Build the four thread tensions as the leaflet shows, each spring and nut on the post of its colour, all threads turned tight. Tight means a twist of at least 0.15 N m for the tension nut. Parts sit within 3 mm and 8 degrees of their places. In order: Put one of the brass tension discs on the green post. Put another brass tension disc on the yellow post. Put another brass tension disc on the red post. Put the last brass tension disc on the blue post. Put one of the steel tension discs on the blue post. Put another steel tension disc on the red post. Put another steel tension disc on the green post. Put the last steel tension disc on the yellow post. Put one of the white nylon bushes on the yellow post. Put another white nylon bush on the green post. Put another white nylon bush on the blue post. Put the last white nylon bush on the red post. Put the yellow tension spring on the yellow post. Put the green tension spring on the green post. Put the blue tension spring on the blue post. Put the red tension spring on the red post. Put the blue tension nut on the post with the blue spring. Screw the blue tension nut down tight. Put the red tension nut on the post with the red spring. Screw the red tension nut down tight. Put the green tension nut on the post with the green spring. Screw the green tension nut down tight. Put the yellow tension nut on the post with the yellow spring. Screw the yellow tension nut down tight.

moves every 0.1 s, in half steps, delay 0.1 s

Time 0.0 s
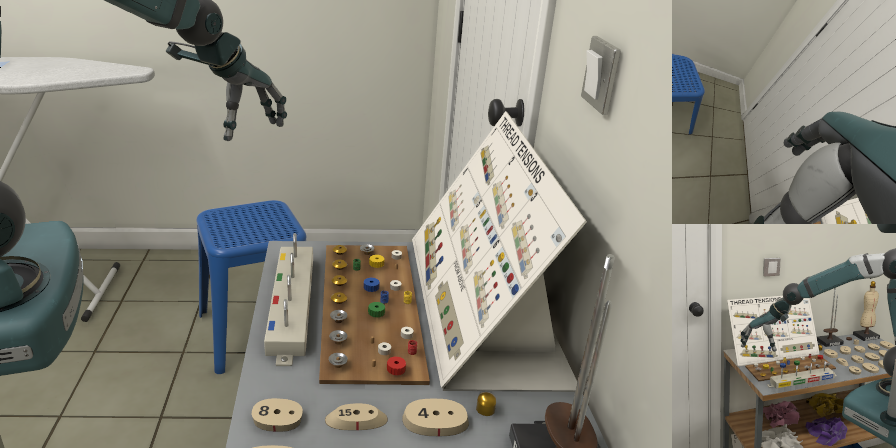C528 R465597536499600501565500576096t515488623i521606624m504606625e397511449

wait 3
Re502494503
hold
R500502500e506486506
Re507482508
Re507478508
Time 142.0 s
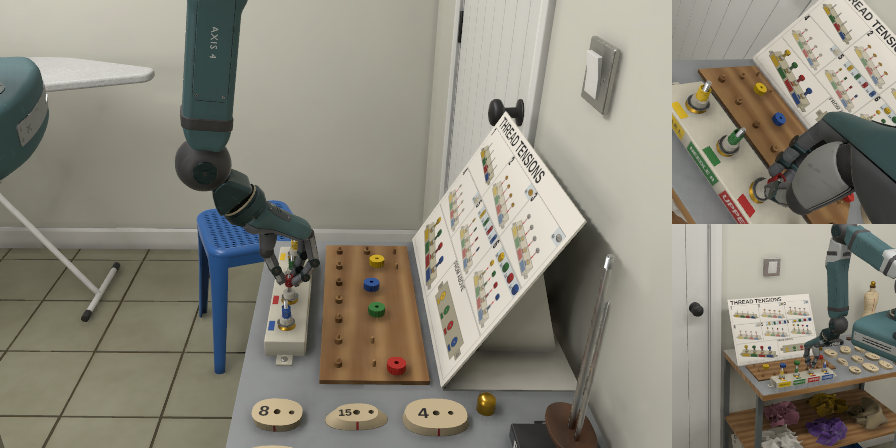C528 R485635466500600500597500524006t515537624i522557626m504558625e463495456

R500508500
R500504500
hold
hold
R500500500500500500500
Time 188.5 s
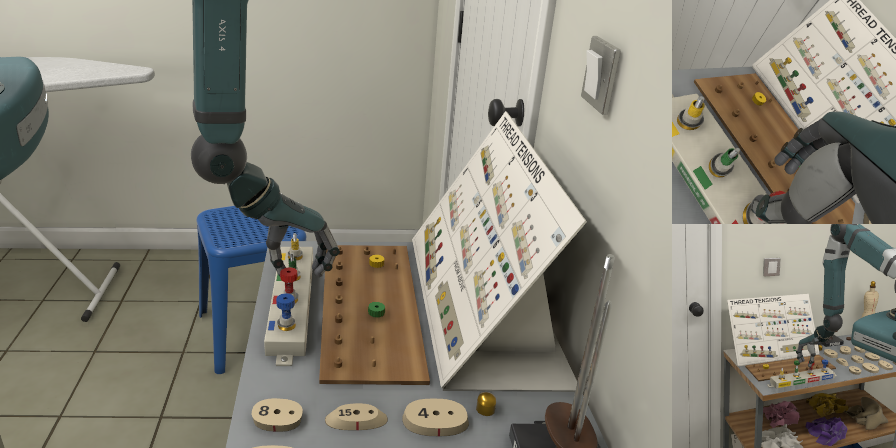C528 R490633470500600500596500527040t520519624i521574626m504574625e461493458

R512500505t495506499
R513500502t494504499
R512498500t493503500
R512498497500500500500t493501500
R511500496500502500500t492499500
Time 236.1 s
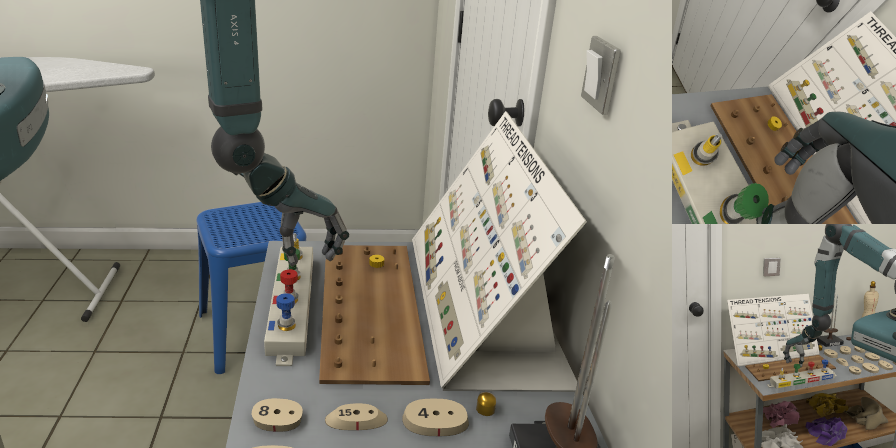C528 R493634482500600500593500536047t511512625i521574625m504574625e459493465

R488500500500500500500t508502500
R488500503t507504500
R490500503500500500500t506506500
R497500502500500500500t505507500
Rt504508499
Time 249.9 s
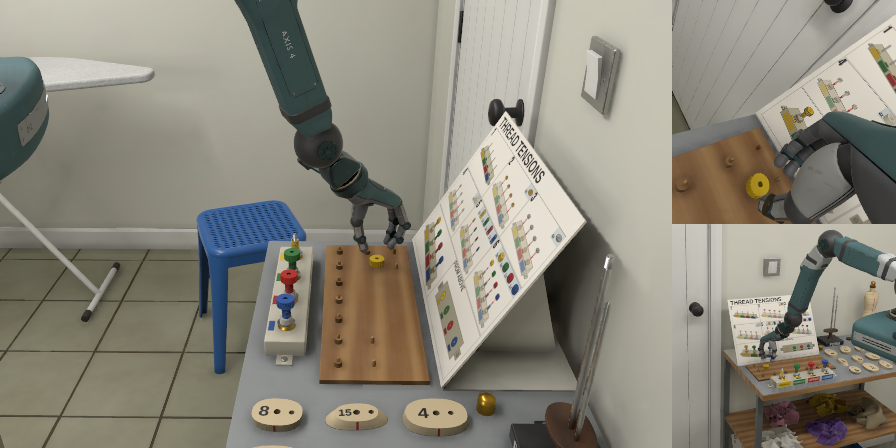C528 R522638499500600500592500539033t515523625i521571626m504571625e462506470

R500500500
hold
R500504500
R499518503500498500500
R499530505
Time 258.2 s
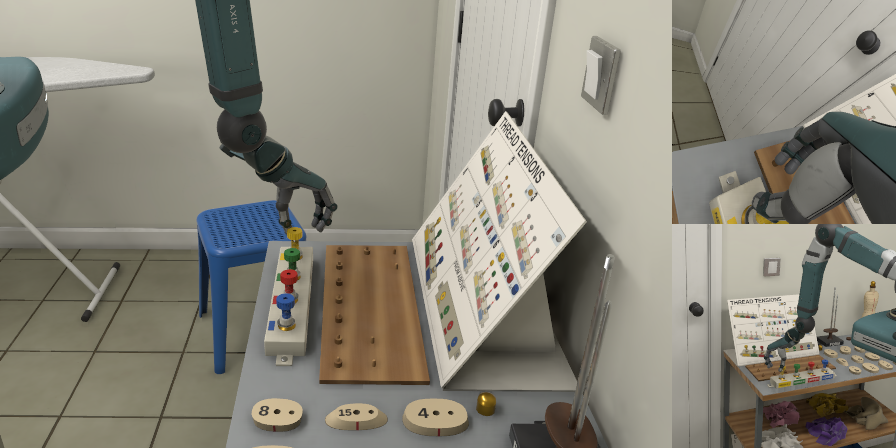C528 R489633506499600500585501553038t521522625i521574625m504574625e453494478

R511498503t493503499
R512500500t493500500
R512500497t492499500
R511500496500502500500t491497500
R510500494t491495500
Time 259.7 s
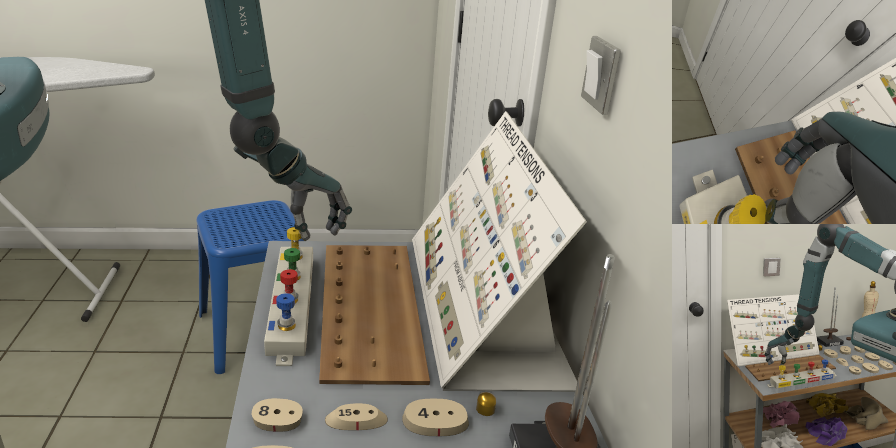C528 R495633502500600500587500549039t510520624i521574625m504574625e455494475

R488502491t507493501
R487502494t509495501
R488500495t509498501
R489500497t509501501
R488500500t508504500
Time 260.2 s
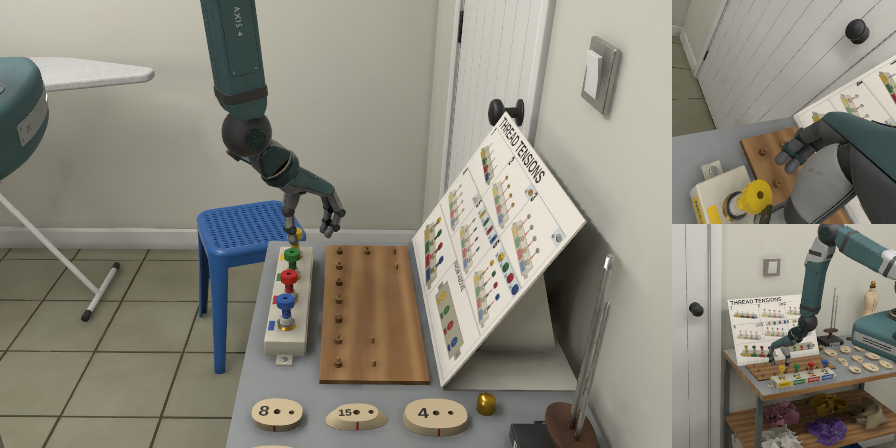C528 R492633500500600500587500549049t513511625i521574625m504574625e455494475

R488500503500498500500t506506500
R489500504t505507499
R492500507500498500500t503508499
R495500507t503508499
R496500509500498500500t502509499
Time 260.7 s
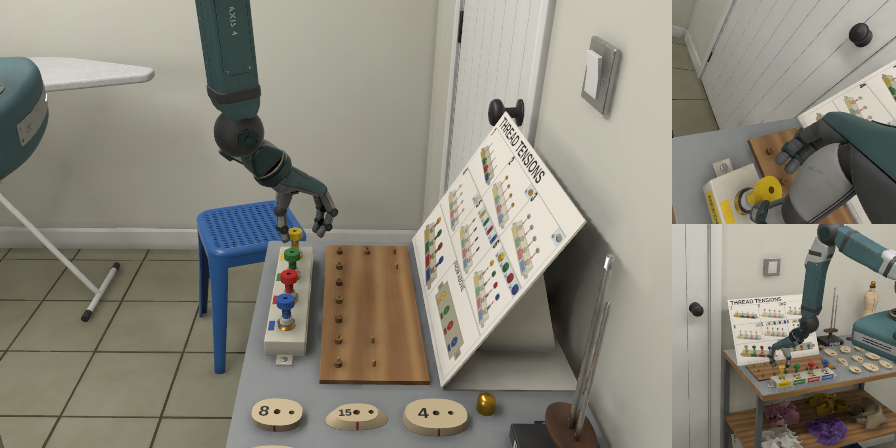C528 R489633501500600500586500550046t518514625i521574625m504574625e454494476

R498500513
R499498514502498499500t501509499
R501498513502498499500t500510499
R504500514t499510499
R507500512500498500500t498510499
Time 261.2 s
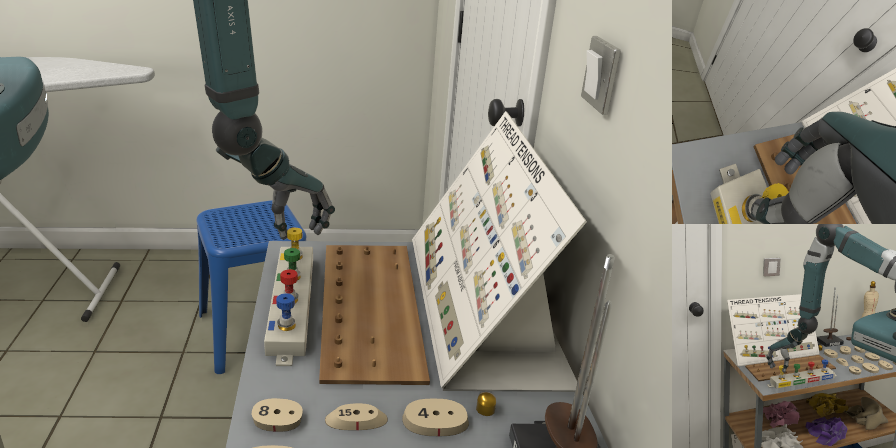C528 R488633503500600500585500552043t519517624i521574625m504574625e453494478

R509498511t497510499
R510498510t496509499
R512498509t495508499
R513500506t493506499
R511500503
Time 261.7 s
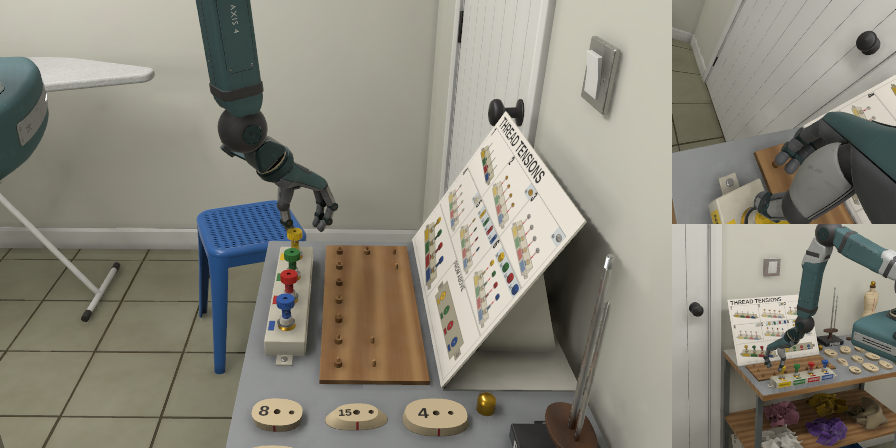C528 R490633506500600500585500553036t519524624i521574625m504574625e453494479

R512500500t492501500
R511500498t491499500
R510500497500502500500t492496500
R510500494t493494500
R508502491t495492500
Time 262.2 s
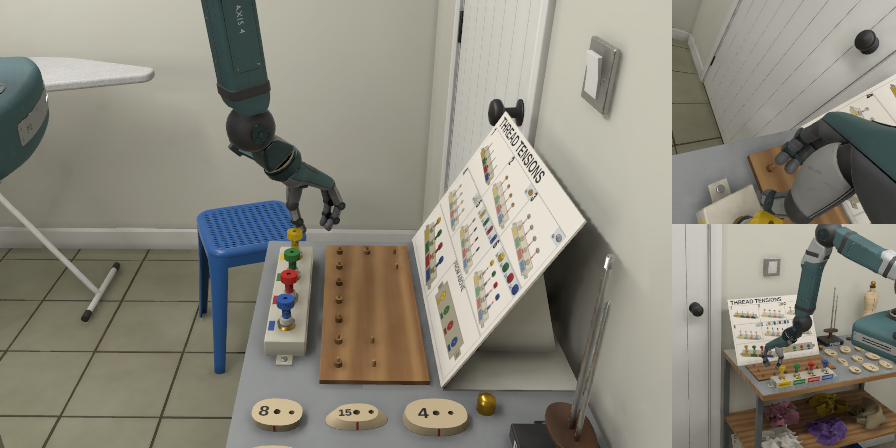C528 R493633506500600500586500552032t515528624i521574625m504574625e454495478

R506502490500502500500t496491500
R503502489t497490501
R500502488500502500500t499490501
R498502485500502500500t500489501
R495502484500502500500t501489501
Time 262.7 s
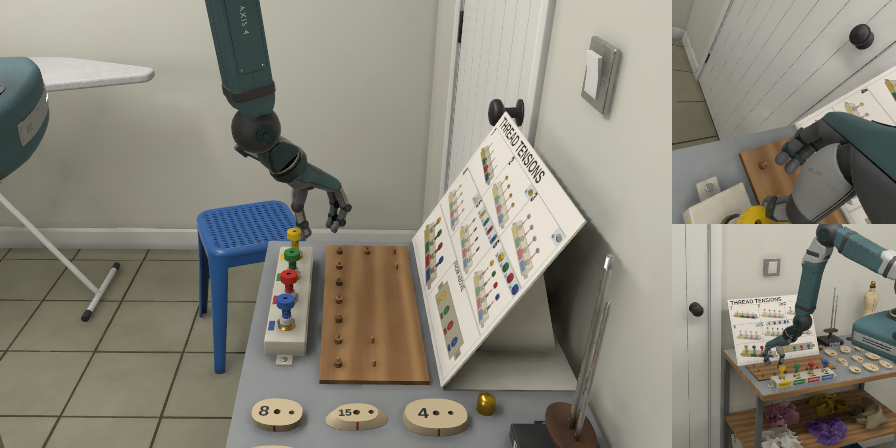C528 R496633504500600500587500550036t511524623i521574625m504574625e455495476

R494502485500502500500t502489501
R492502486t503488501
R490502487500502500500t505488501
R488502488t506489501
R487502489t507491501
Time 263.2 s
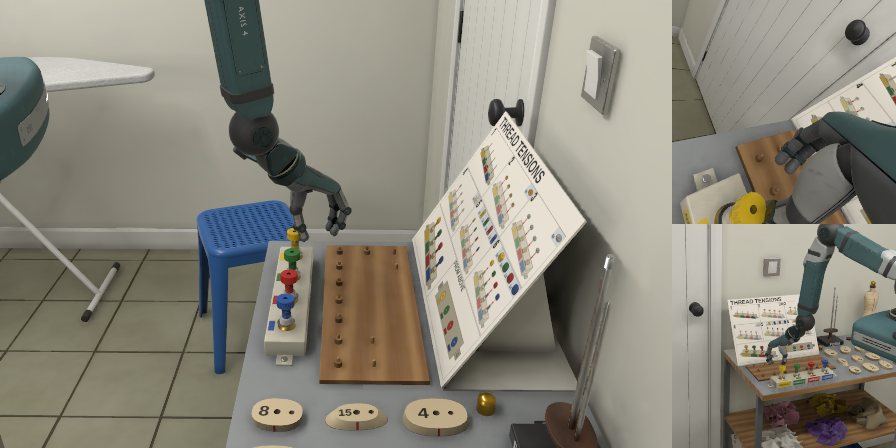C528 R495633501500600500587500549041t510519624i521574625m504574625e455494475

R486502492t508494501
R490500494t509497501
Rt509501500
Rt508503500
Rt507506500
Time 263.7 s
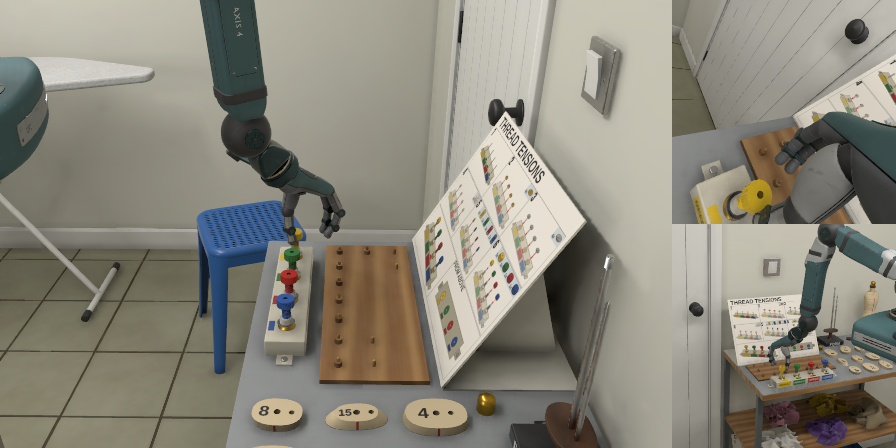C528 R493633500500600500587500549049t514510625i521574625m504574625e455494475

Rt507507500
R497500499t507509500
R496500500t507510500
R492500502500500500500t507510499
R490500503t507510499
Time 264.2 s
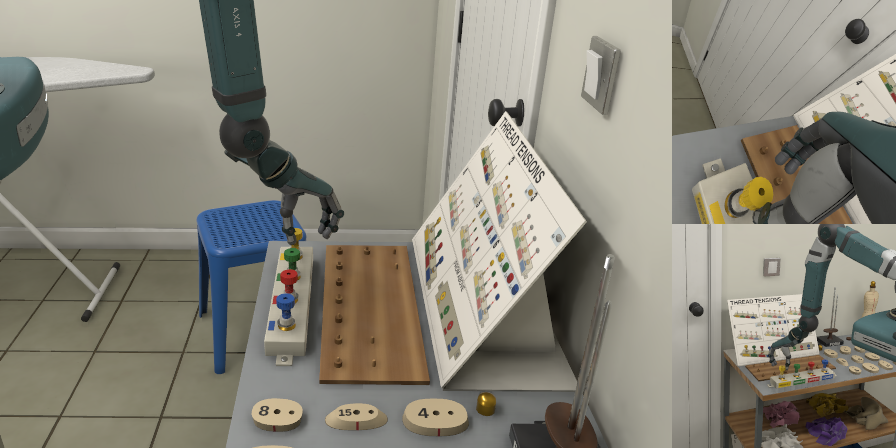C528 R492633499500600500587500549046t514513625i521574625m504574625e455494475

R491500505500498500500t508511499
R493500508t508511499
R494500510502498499500
R497498511t506512499
R500498512500498500500
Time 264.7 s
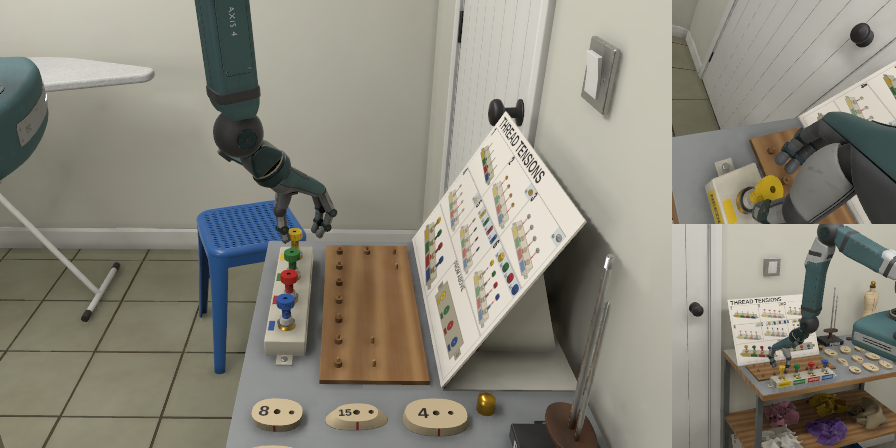C528 R489634501500600500586500551044t517516625i521574625m504574625e454494476

R501500513500498500500t502512498
R504498514502498499500t500512498
R505498513t498511498
R505498513500498500500t496509498
R507500512500498500500t494507499
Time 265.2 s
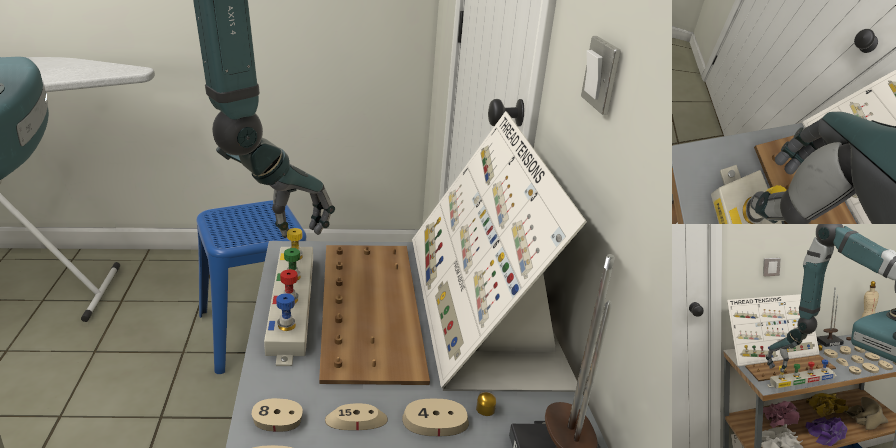C528 R488634504500600500585500552038t522522624i521574625m504574625e453494478

R508500509t493505499
R508500507t492503500
R510498506t492501500
R512500505t492499500
R513500502t491498500
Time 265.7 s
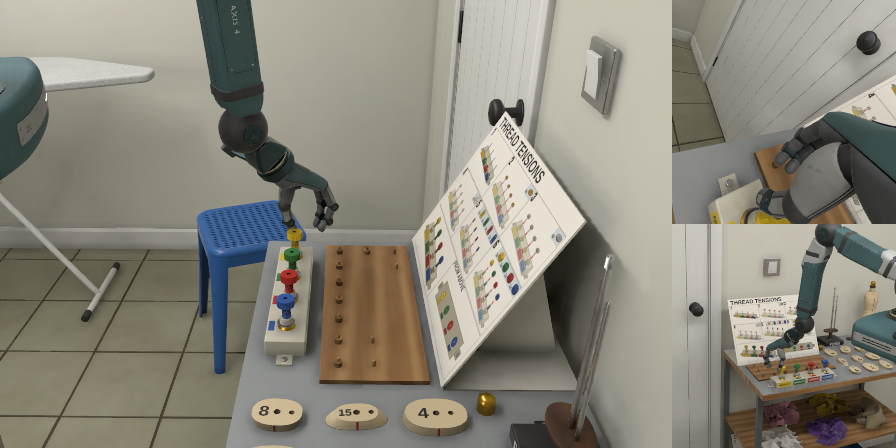C528 R490634506500600500585500553034t519526624i521574625m504574625e453494479

R512500500t491497500
R510500497500500500500t490495500
R510500494500502500500t491494500
R508502491t492492500
R506502490500502500500t494490500
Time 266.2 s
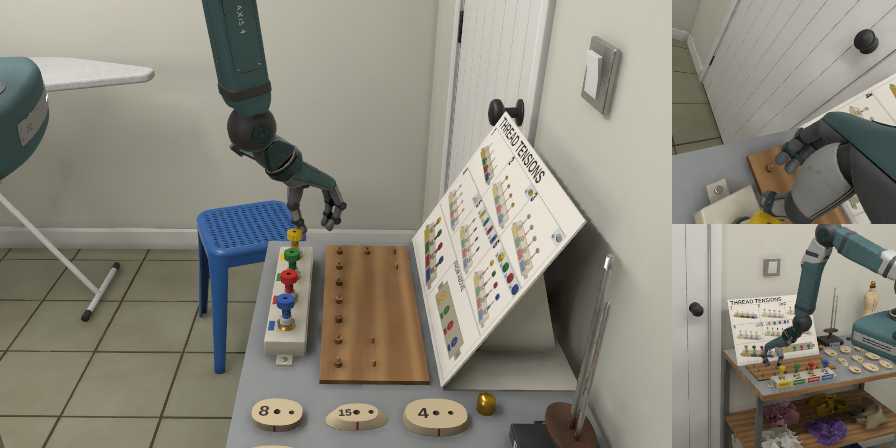C528 R494633506500600500586500552033t514527624i521574625m504574625e454495478

R503502489500502500500t497489500
R500502488500502500500t499489501
R499502487500502500500t501489501
R496502486500502500500t502489501
R494502485500502500500t503489501
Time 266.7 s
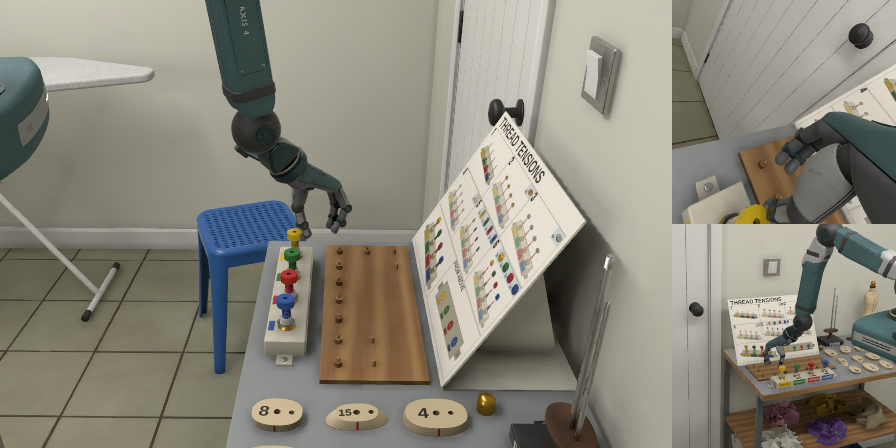C528 R496633504500600500587500550037t509522623i521574625m504574625e455495476

R492502486500502500500t505489501
R492502486t506489501
R489502485500502500500t507490501
R488502488t508492501
R488502491t509494501
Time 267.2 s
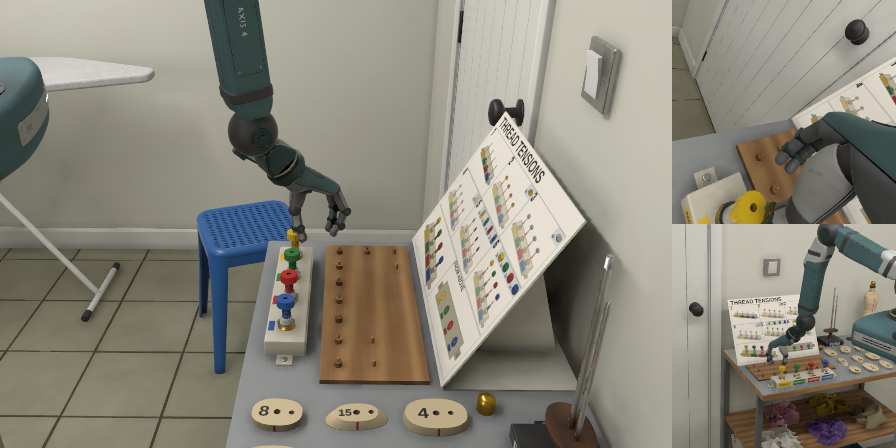C528 R495633501500600500587500549043t510517624i521574625m504574625e455494475

R487502494t509496501
R486500496500500500500t510499501
R487500498t509502501
R489500502500500500500t508505500
R490500503500498500500t506507500
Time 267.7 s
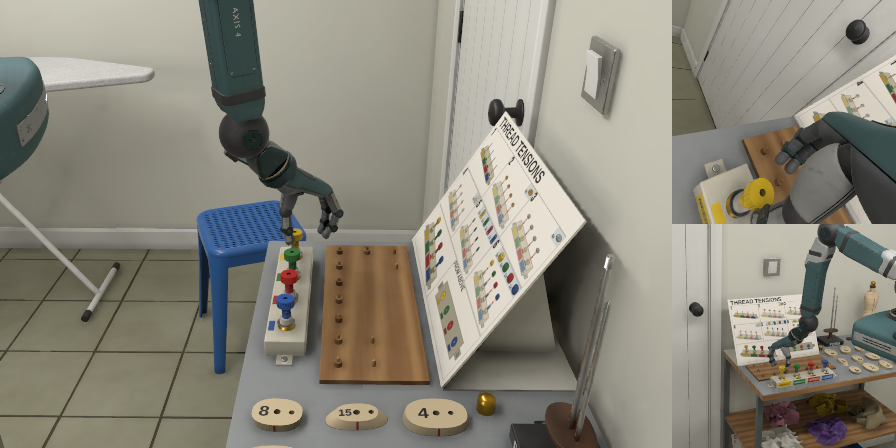C528 R491634500500600500587500549049t516510625i521574625m504574625e455494475

R491500505t504508499
R492500507500498500500t502509499
R494500510t501509499
R497498511500498500500t501509499
R498498513t500509499
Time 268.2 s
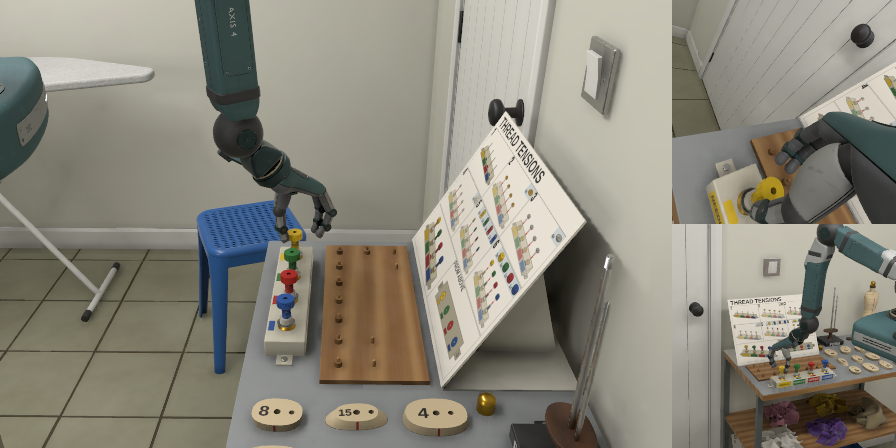C528 R489634501500600500586500551045t518515625i521574625m504574625e454494477

R501498513502498499500t500510499
R504498514t499510499
R505498513500498500500t499510499
R507500512t498510499
R509500511t497510499
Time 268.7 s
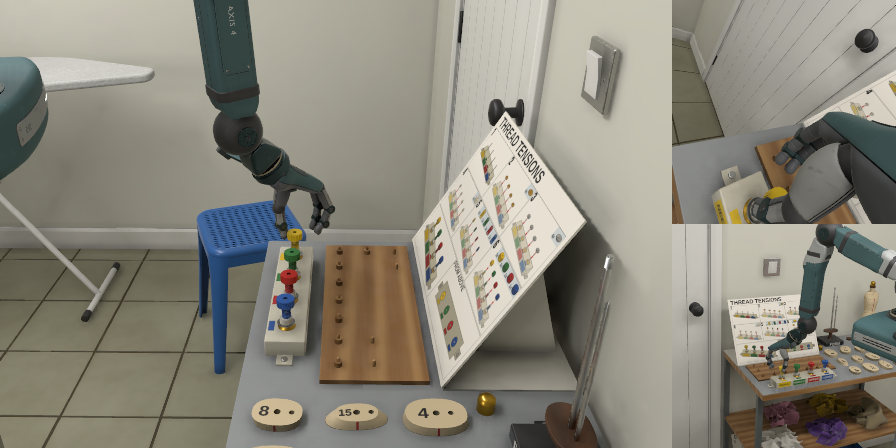C528 R488634504500600500585500552043t519517625i521574625m504574625e453494478

R510498510t496510499
R512498509t495509499
R513498506t494507499
R513500502t493503499
R512500500t492501499
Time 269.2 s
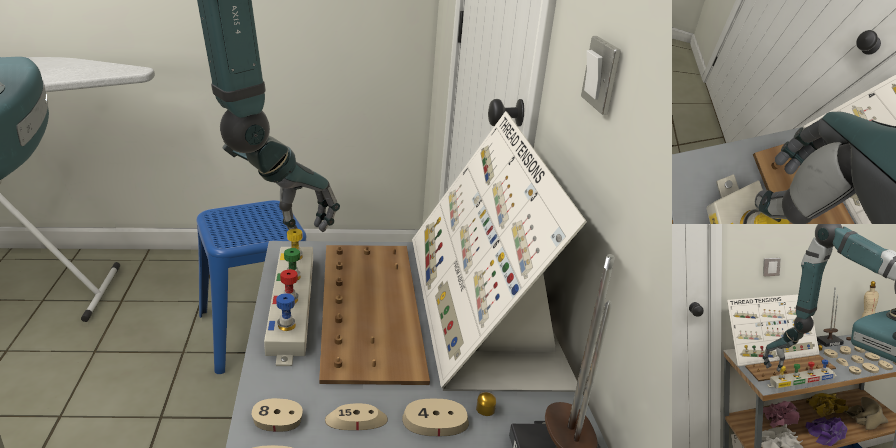C528 R491634506499600500585500552035t519525624i521574625m504574625e453495479

R511500498t492498499
R511500496t493496500
R509500492500502500500t494493500
R507502492t496492501
R506502490500502500500t497491501
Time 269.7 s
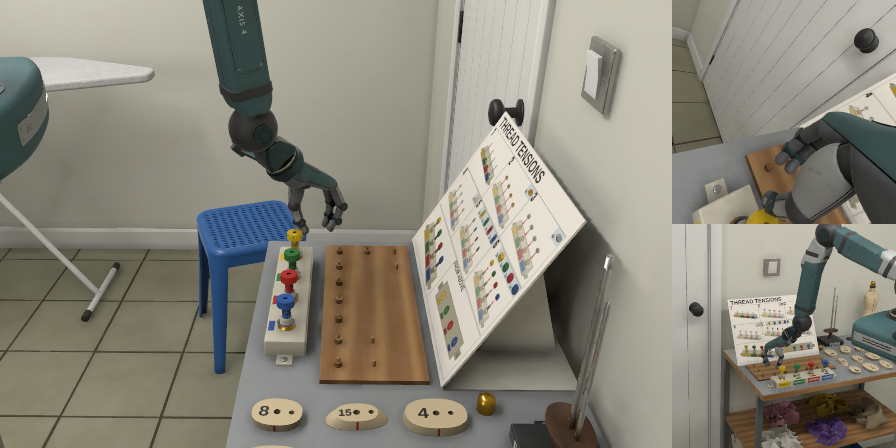C528 R494633506500600500586500552032t513527623i521574625m504574625e454495478

R502502487500502500500t498490501
R499502487500502500500t499490501
R498502485500502500500t500489501
R496502486500502500500t501488501
R494502485500502500500t502488501
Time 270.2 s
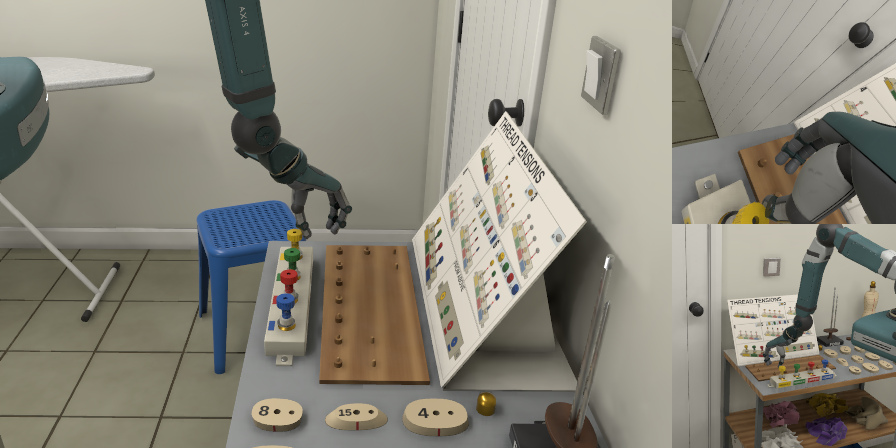C528 R496633503500600500587500550036t512524623i521574625m504574625e455495476

R492502486500502500500t503488501
R487502486t504488501
R487502489t505489501
R488502491t507491501
R486502492t508494501
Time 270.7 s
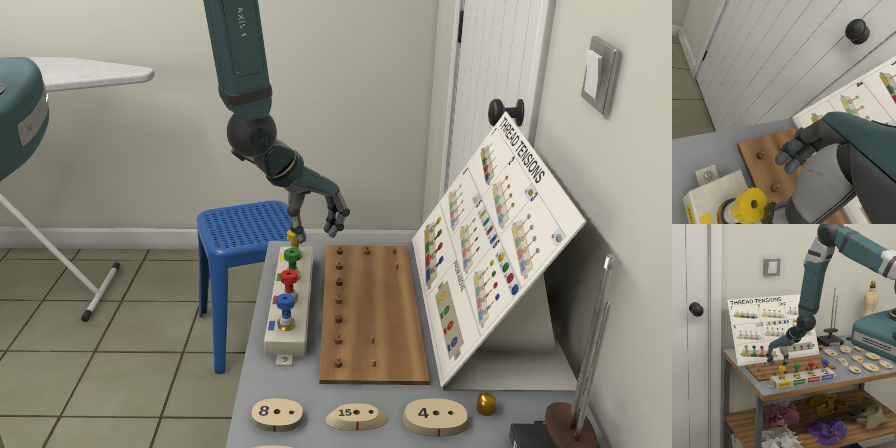C528 R494634501500600500587500549043t510516624i521574625m504574625e455495475

R487500494t509497501
R489500497t508501501
R488500500t507503500
R489500502500500500500t506505500
Rt506506500
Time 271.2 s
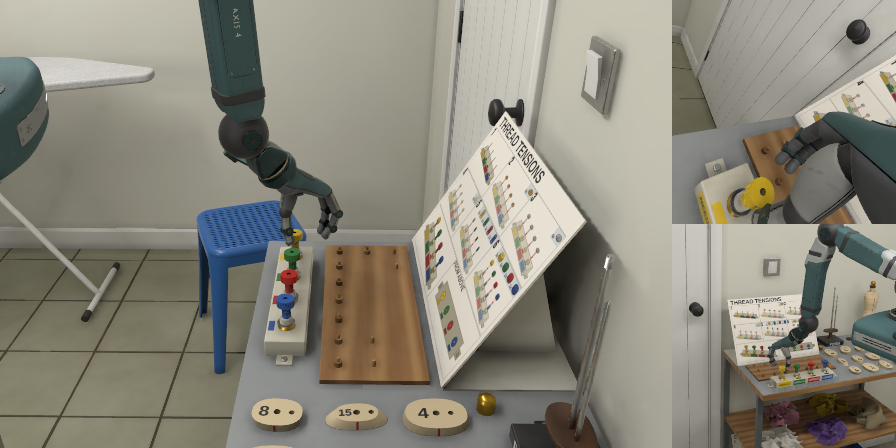C528 R491634500500600500587500549049t515511625i521574625m504574625e455494475

R500500500500500500500t503508500
Rt502509499
Rt501510499
R501500502t500510499
R499500505t500511499
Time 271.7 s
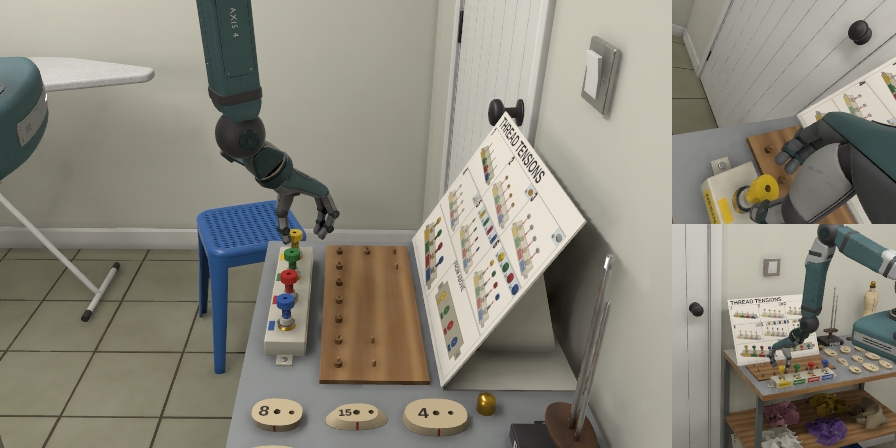C528 R490634500500600500587500550046t518514625i521574625m504574625e455494476

R496498509502498499500t500511499
R495498512t501512499
R498498513500498500500
R498500513500496500500t504512498
R497500515498492497500t505512498
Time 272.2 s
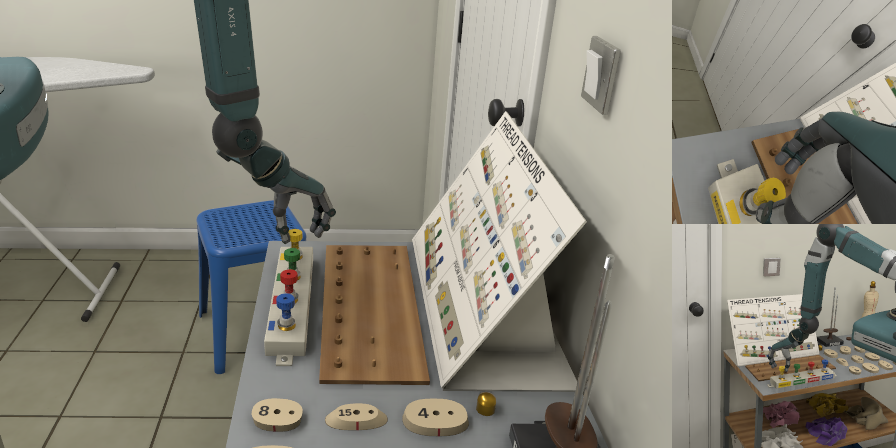C528 R488634501500600500586501551044t513516625i521574625m504574625e454494477

R488498516494484494500t506513498
R480498517491476492500t506513498
R477500511487472489500t504512498
R478502501486470487500t500503500
R484500493486472487500t497494501
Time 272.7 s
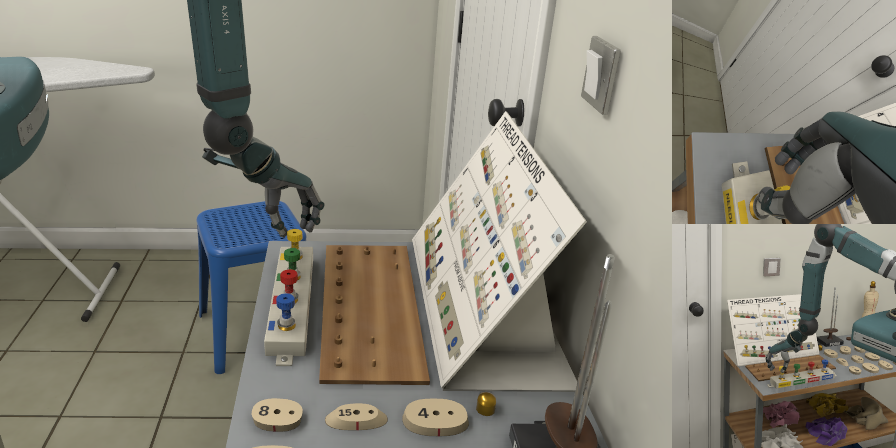C528 R484634504508599492574500567031t519529623i521574625m504574625e452494480

R490500490486474487500t497491502
R496500489486476485500
R501502486487476482500
R504502486486476480500t499498500
R505502488486474480500
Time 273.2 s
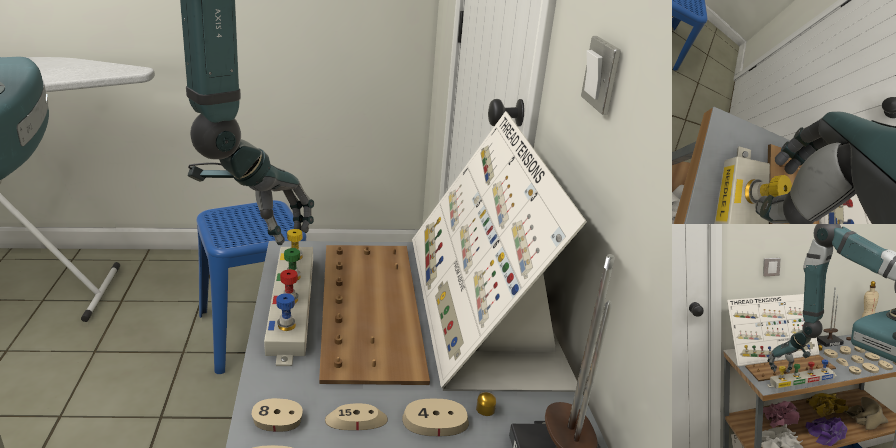C528 R483634501525595483556500583039t516520625i521574625m504574625e452494481

R504502491487474478500
R501502495488474475500
R498502497489474474500
R497502499490478476500
R497502499
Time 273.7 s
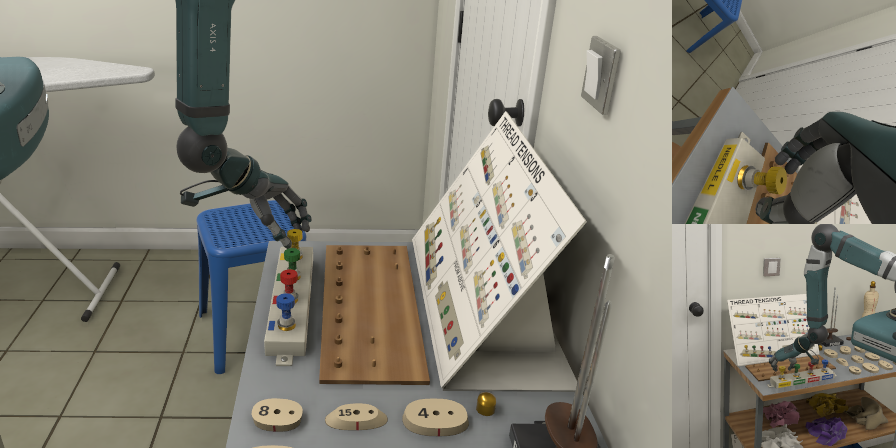C528 R485634499550585481535500594040t515519624i521574625m504574625e453498482

hold
hold
Rt500510500i500492500m500491500
Rt500512500i500489500m500488500
Rt500512500i500489500m500488500
Rt500510500i500492500m500493500
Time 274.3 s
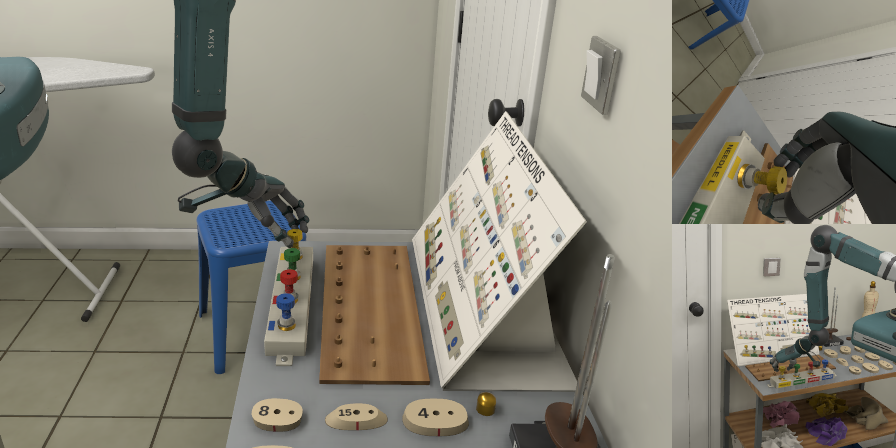C528 R484634499553583482532500595027t515526625i521568625m504567625e453500483

Rt500504498i500497499m500499499
Rt502517493i499489496m500496497
Rt503528487i499481492m501491495
Rt503529487i499480492m501490495
R500498500502504503500t503530486i499477491m501488495
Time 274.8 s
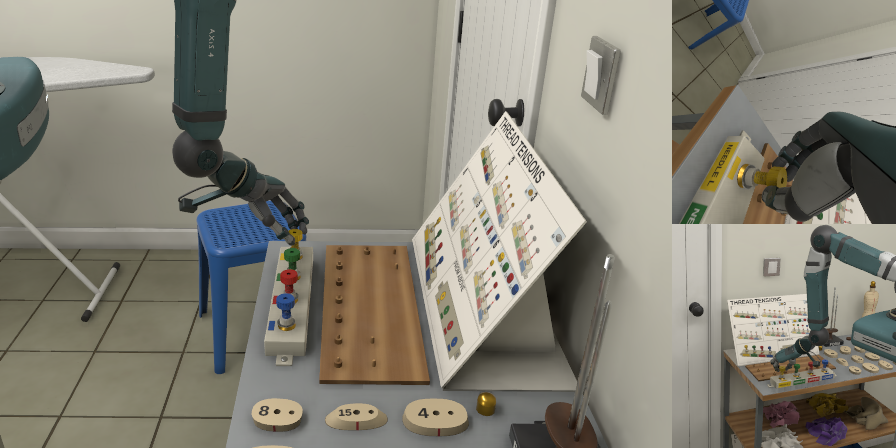C528 R485634499553583482532500595018t515532623i521566625m504564625e453500483

R503496501508516518500t503530487
R505496501515532533500
R507494500521548541500i499478492
R508494498527558542500
R507496496531562537500t507531486m500491496
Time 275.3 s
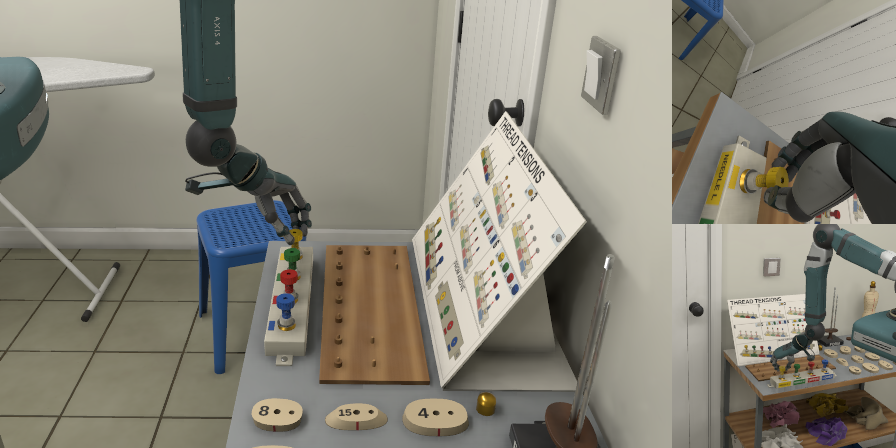C528 R485634499530594482553500585016t513532624i521564625m504562624e453496480

R507496496532562532500
R506496494537564527500
R505496493538564522500
R502498492542564517500t510531486m500491497
R502500492545562513500
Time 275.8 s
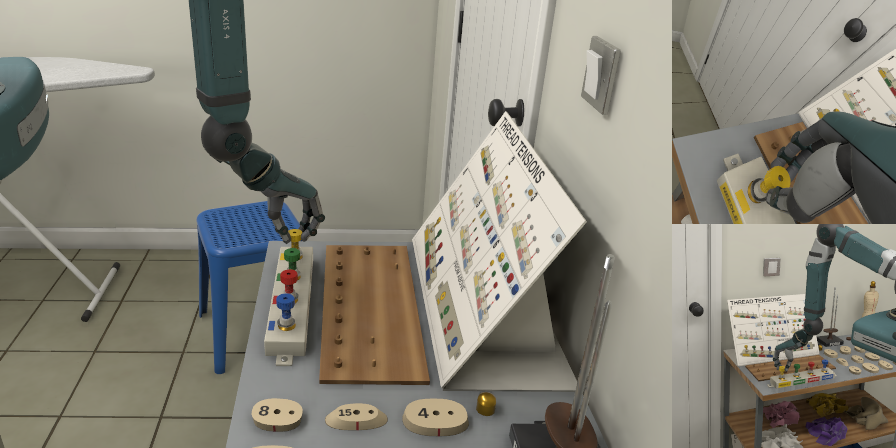C528 R485634499497600507591500541015t511533623i522563625m504562624e455494476

R499500491549560509500
R498502492550554503500
R498502492547544501500t512530486i498479491
R499502494536530498500
R500502496520516498500
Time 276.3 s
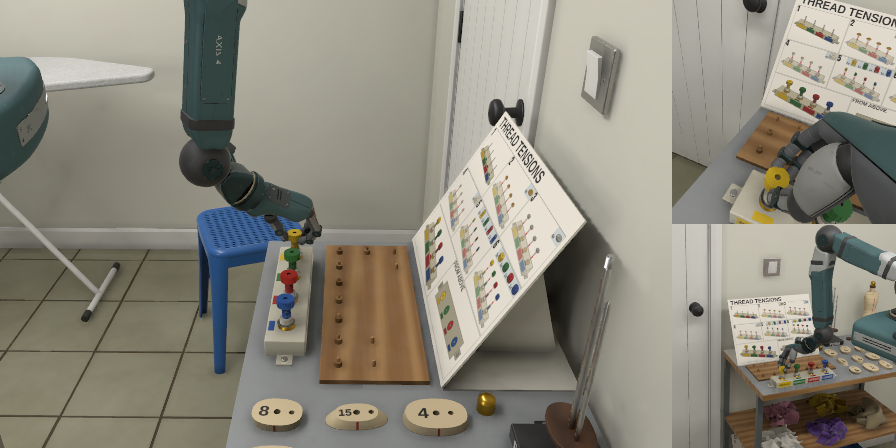C528 R485634499504587549600500491015t510533623i522563625m503562624e458502475

Rt513531486
hold
hold
R501500502t508519493i498487495m501495498
Rt501503499i500498499m500499500
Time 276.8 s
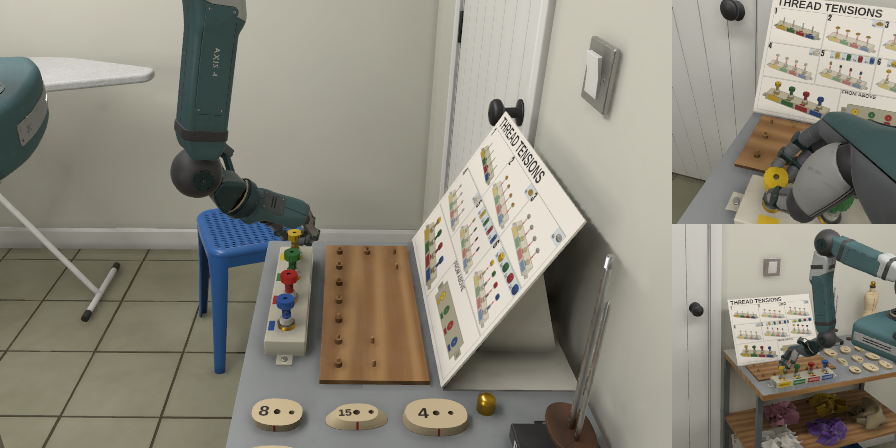C528 R485634498509583555599500485015t511533623i522564625m503562624e459504475

Rt500498500i500502500m500502500
Rt500496500i501503500m500503500
Rt502491500i500508500m500508500
Rt504489501i499509500m500511501
Rt504492501i499505500m500507501
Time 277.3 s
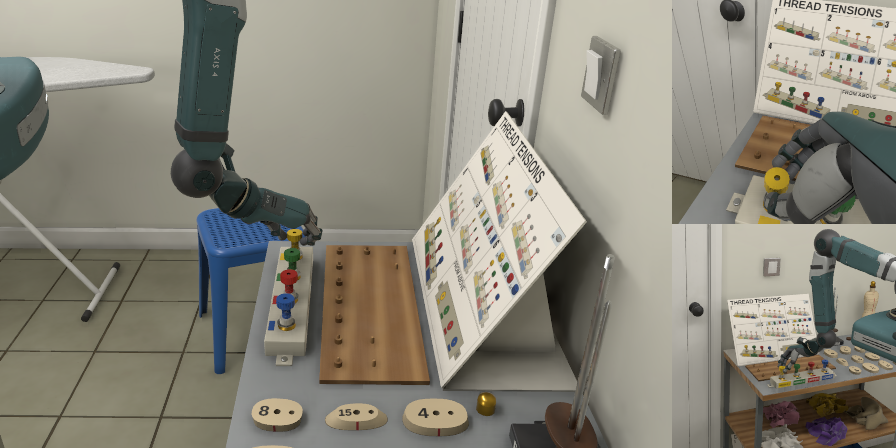C528 R485634499509583556599500484029t511526623i522570625m503568624e459504475

Rt503497501m501502501
R500500500493494500500
R502498503476480502500
R504496507459464501500
R503494510447446496500
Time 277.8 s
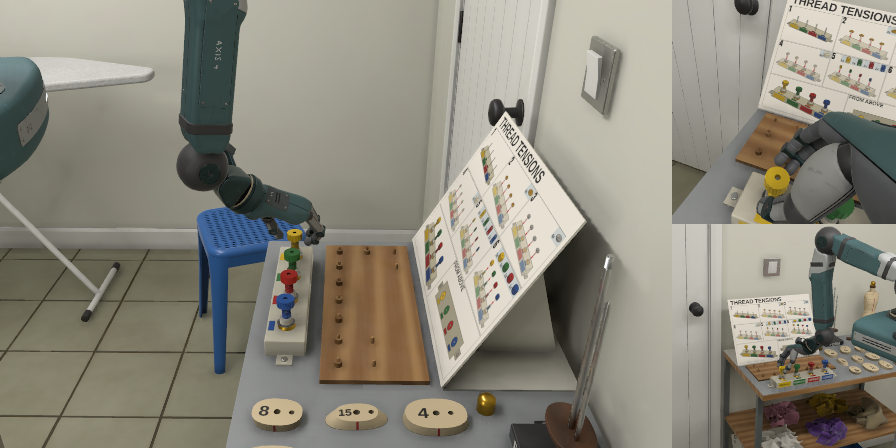C528 R485634499503589546600499494037t515520624i521573625m504572625e459502475

R501496509442434492500
R499496510444428487500
R496498509448424479500
R495500507454424473500
R492502507458426467500
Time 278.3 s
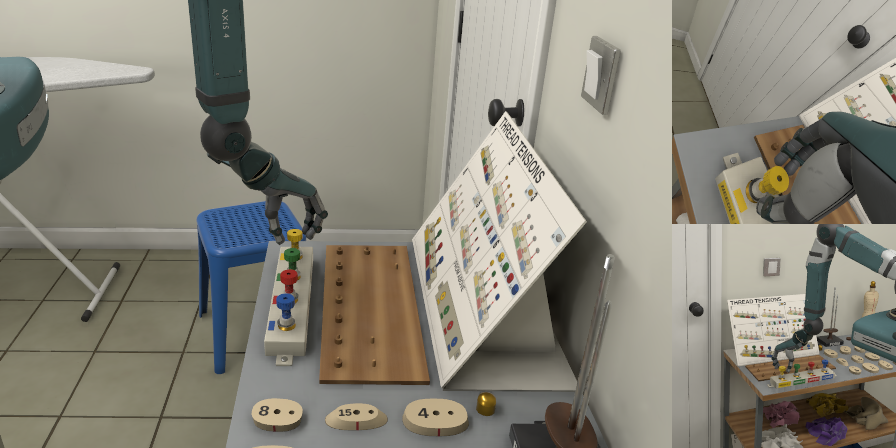C528 R485634499504600497583499556037t515521624i521573625m504572625e454494476

R491502505461426458500
R489504502466432453500
R488504500474446455500
R491504501483462463500
R496502500491482480500
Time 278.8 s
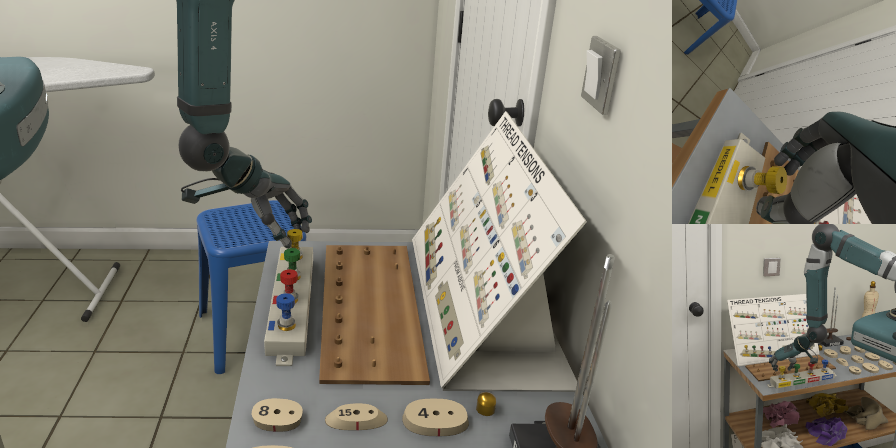C528 R485634499548586481537500593037t515521624i521573625m504572625e453498481

hold
R500500500500500500500
R500500500
Rt500510500i500491500m500491500
Rt500513500i500488500m500488500
Rt500512500i500488500m500488500
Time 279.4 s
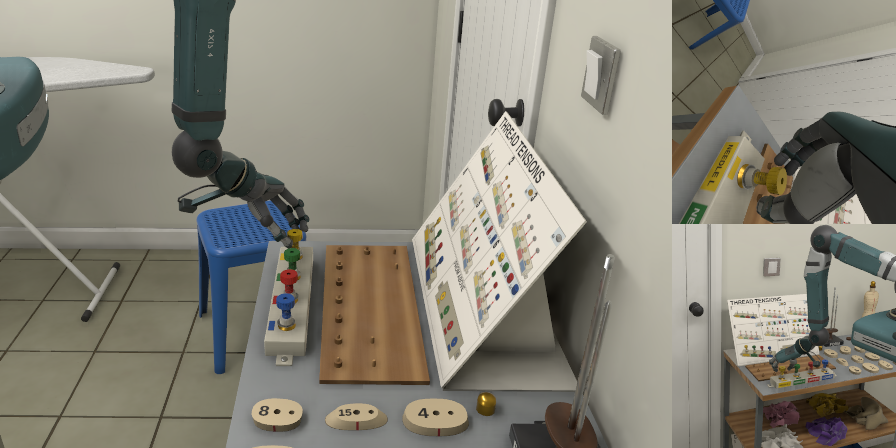C528 R484634499554582482532500595034t515522624i521571625m504571625e453500483

Rt500500499i499499499m500501499
Rt501510496i499493497m500499498
Rt503524490i499485494m500494496
Rt504530487i499479492m500490496
Rt502523491i499483494m500492497
